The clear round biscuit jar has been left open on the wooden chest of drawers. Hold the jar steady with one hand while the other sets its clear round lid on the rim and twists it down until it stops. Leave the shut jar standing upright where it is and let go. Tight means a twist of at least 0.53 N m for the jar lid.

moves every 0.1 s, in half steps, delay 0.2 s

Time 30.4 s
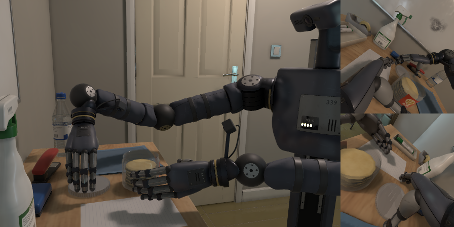C511 R451576421500600501524501403096t515480618i521613619m504615621r487615617l472612597e494552496 L493567415434523571573500568096t515527615i521380615m504379616r487378612l471382592e621558385

R500520500 L465516539500500500500t500495503i500504503m500505503r500506504l500504504
R500516500i500501500m500499501r500499501l500498501 L468512537t500494503i500505504m500506504r500507504l500505505
R502512500t500507505i500493505m500491505r500491505l500487508 L477508527t500489507i500511508m500511508r500513508l500511509
R502508500t500510506i500490506m500488505r500488505l500491506 L485504517i500512507m500511507r500512506l501511508
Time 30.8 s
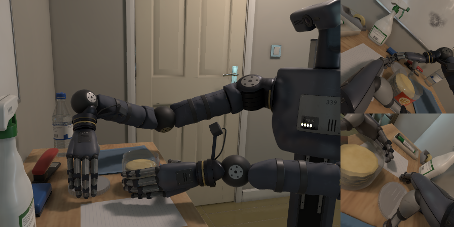C511 R451580421501600499524499403096t515480618i521613619m504615621r487615617l472612597e495554497 L486570423434522572574500568096t515525616i521381616m504381617r487382615l471384593e614560393

Rt500512505i500486505m500487503r500487503l500491506 L491502508t500493504i500515507m500512505r500512504l501510506
Rt500515503i500486502m500486501r500489501l500495503 Lt500492503i500515503m500513502r500512501l501511506
Rt500501501i500495501m500488501r500489500l500495503 L498500500t500486503m500511501r500513500
Ri500505499m500492501r501500500 Lt500497501i500496499m500512500r500512500l500503502
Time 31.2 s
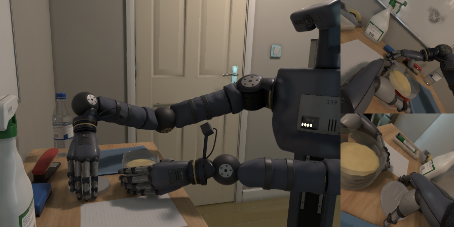C511 R451580420500600498524498403096t515487622i521603625m504607624r487602622l472601604e495554497 L483571426434522572573500568096t515515622i521396625m504395625r488396621l472397603e611560396

Rt500496499m500492501r500501500l500497501 L498500502i500501501m500499500r500501500l500503502
Rt500487492i500504499l500497501 Lt500495502i500505501m500499500r500502501
Rt500493496m500497501r500499500l500503499 Lt501486504i500510502m500499500r500502501
Rt500515505i500497501m500496501 Lt501484504m500503500r500502500
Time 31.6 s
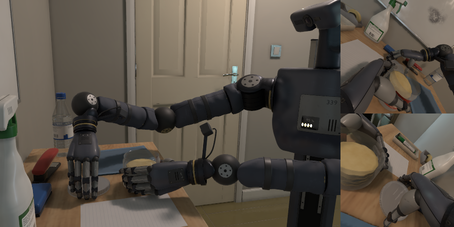C511 R451580420500600498524498403096t515484621i521607624m504602624r487600621l472595607e495554497 L483571426434522572573500568096t515514622i521399625m504402625r487403621l472403606e611560396

Rt500524510i500495502m500495502r500498500l500503499
Rt500523508i500494502m500494502r500498500 Lt500487503i500507501
Rt500518504m500493501 Lt499489502i500509501m500504500r501504501
R500504500t500516504 Lr501505501
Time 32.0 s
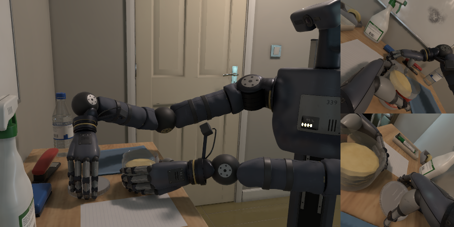C511 R451580421500600498524498403096t515488623i521605625m504603624r487601621l472599605e495554497 L483571426434522572573500568095t515510624i521400625m504401625r487401621l472405607e611560396

R500492500504496501500
R500476500502490502500 Lt500489503i500506502r500504501
R500452500500478500500
R500434500500464500500
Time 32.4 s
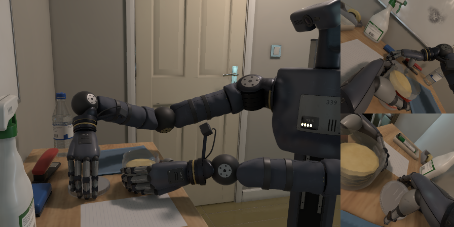C511 R451579421500600500526500404096t516489624i521604625m504603625r487601621l472598605e495553496 L483571426434522572573500568094t515511623i521402625m504402625r488402621l472405607e611560396

R502424498500450500500 Lm500502500r500502500
R504424499500446500500
R511440502500454500500
R515462505502466502500
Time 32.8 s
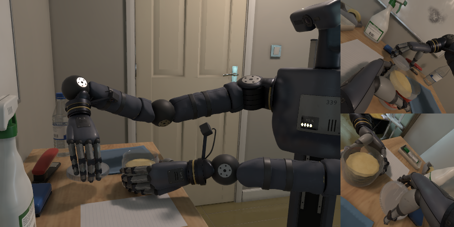C511 R451565421500600499554499416096t516489624i521604625m504603625r487601621l472598606e494539482 L483571426434522572573500568096t515512623i521401626m504401625r487402622l472405607e611560396

R515472505502470502500
R513474504500470500500e506460478
R517474503500470500500e504452489 Le502500500
R522478506500468500500e499456506 Le498500500
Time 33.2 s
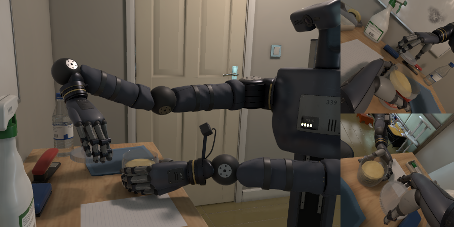C511 R454556422500600500575500433096t516489624i521604625m504603625r487601621l472598606e495530476 L483571426434522572573500568096t515512623i521400626m504401625r487401621l472405607e611560396

R528486509500466500500t498515503m501492501e497464517
R532492510500466500500e494472520
R532494510502464500500e499472516
R535496512502462500500e501466514
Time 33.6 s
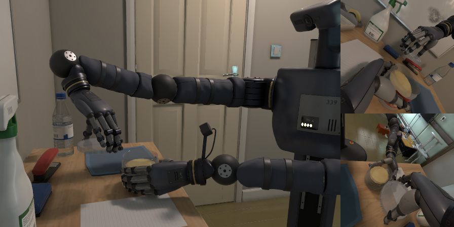C511 R458552423500600499587500451096t516490624i521604625m504603625r487601621l472598606e495523477 L483571426434522572573500568096t515512623i521400626m504401625r487401621l472405607e611560396

R543500512500452500500e501460516
R550506515500444500500e503458514
R552508516502440498500e508454509
R554514518502434498500e509458504
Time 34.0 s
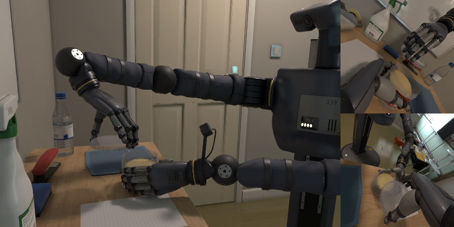C511 R466551425499600499598501480096t515490624i521604625m504603625r487601621l472598606e494516481 L483571426434522572573500568096t515511623i521400626m504401625r488401621l472405607e611561396

R554520516502428500500e511464502
R541520512500440500500e506478499
R526518507500460500500e504488497
R511512504502480500500e504496497
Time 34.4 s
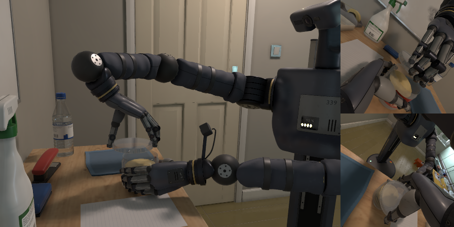C511 R479555428500600500593500536096t515490624i521604625m504603625r487601621l472598606e496506483 L483571426434522572573500568096t515511623i521400626m504401625r488401621l472405607e611561396

R504504501e502498498
Lt499489503i499508501m500504501r501504501
hold
hold
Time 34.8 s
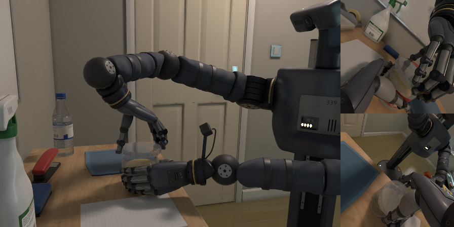C511 R482557429500600500588500548096t515490624i521604625m504603625r487601621l472598606e497505482 L483571426434522572573500568096t515511623i521400626m504401625r488401621l472405607e611560396

R498502500502500500500 Lt500488503i499506501m500503500r500502500
R494504503e503496493
R496508503502500502500
R500510500 Li499507501m500504500r500504501
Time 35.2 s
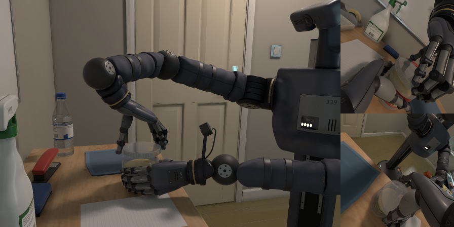C511 R481557430500600501588499548096t515490624i521604625m504603625r487601621l472598606e497505481 L483571426434522572573500568095t515511623i521401625m504401626r488401621l472405607e611560396

R500512500
R500512500
R500510500
R500510500
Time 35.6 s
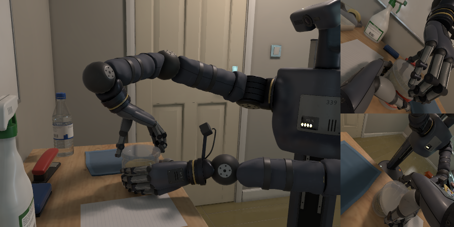C511 R481560430500600502588500548096t515490624i521604625m504603625r487601621l472598606e497505481 L483571426434522572573500568095t515511623i521401625m504401625r488402622l472405607e611560396

R500512500
R500512500
R500498500
hold
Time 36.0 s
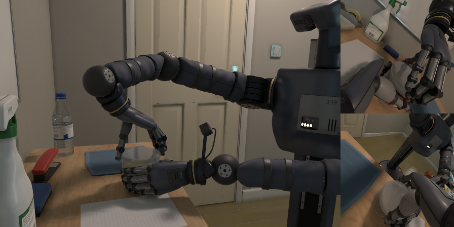C511 R481561430500600502588499548096t515490624i521605625m504603625r487601621l472598606e496506481 L483571426434522572573500568095t515511623i521401625m504401625r488402622l472405607e611560396

hold
hold
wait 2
R502500500500524500500t500519504i499493502m500491501r501495501 Lt499486503i500508502m500504501r501503500
R504500501500552500500t500532504i499486503m500488501r501494501 Lt500473504i500515502m500508500r501504501
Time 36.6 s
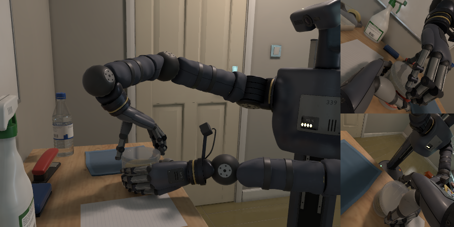C511 R481561430500600502588499548096t515490624i521604625m504603625r487601621l472598606e496506481 L483571426434522572573500568095t515511623i521401625m504401625r488402622l472405607e611561396

R505502503500576500500t501541503i499482504m499485501r501492501e482522565 Lt500463503i500520502m500511500r500506501
R507502503500592500500t501542503 Li499521502
R506502501500598500500t501543502i499481504m500484500l500499501 Lt501461503i499524501m500514500l500503501
R508502498500600500500e492534604 Lm500515500
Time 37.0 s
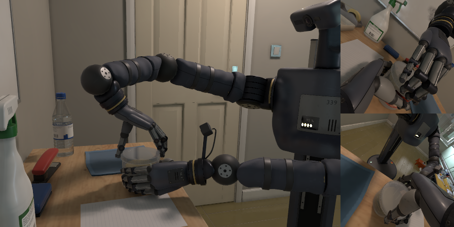C511 R482561430500600502600499506096t515491624i522603625m504603625r487601621l472598606e493510494 L483571426434522572574500568091t514508624i521402625m504402626r488402622l472405607e611560396

R508502498498602498500e499534608
R506502499498600498500e508528604
R506502497500600500500
R505502495500600500500
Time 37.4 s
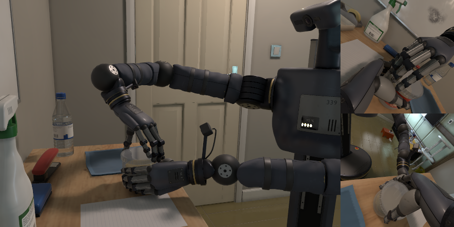C511 R483561430502600501577499436096t516491624i522603625m504603625r487600621l472597606e493515515 L483571426434522572574500568090t514508624i521403625m504403626r488402622l472408608e611560396

R505502495498594498500
R503502493498590500500
R503502493500588500500
R501502494500588500500
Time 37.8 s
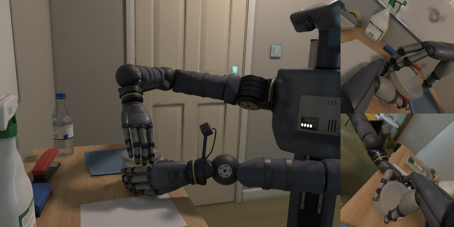C511 R484561429503600500524499403096t516491624i522603625m504603625r487600621l472597606e496520527 L483571426434522572574500568090t514508624i521403625m504403626r488402622l472408608e611560396

R498502492500588500500
R498502492500590502500
R498502492500592502500
R497502493500596502500
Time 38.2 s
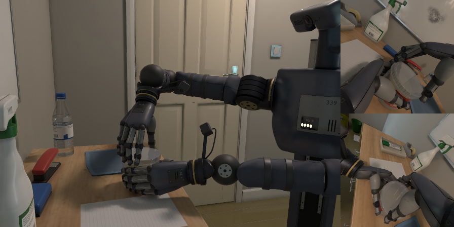C511 R484561427503600498452499412096t515491624i522603625m503603625r487600621l472597606e496521529 L483571426434522572574500568090t514508624i521403625m504403626r488402622l472408608e611560396

R495504495502600502500e487448423
R493504495502600500500
R493502497502600500500 Lt501462503m500513500
R494504499502602502500e503454400
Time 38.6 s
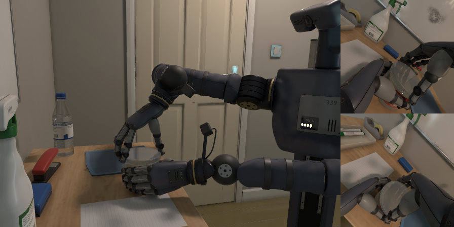C511 R483561426501600496409499458096t515491624i522603625m503603625r487601621l472597606e494515519 L483571426434522572574500568090t514508624i521403625m504403626r487402622l472408608e611560396

R494504499504598501500e511452400
R494502499504586499500
R494502501504574499500
R496502503502562500500
